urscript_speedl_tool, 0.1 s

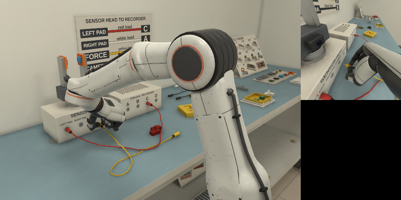R -198 445 903, -33 86 38, 75 0 66, 0, tips 26 50 155, 26 78 157, 9 63 89, -14 61 80, -31 59 73. Base. Camera 488, 0 35 94, 100 1 0

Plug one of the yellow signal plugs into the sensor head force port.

speedl(in_tool([0.000, 0.000, 0.000, 0.00, 0.00, 0.00]), a=5)
rq_move(255)
set_thumb([0.000, 0.000, 0.000])
set_index([0.000, 0.000, 0.000])
set_middle([0.000, 0.000, 0.000])
set_ring([0.000, -0.010, 0.001])
set_little([0.009, 0.000, 0.001])
set_base([0.000, 0.000, 0.00])
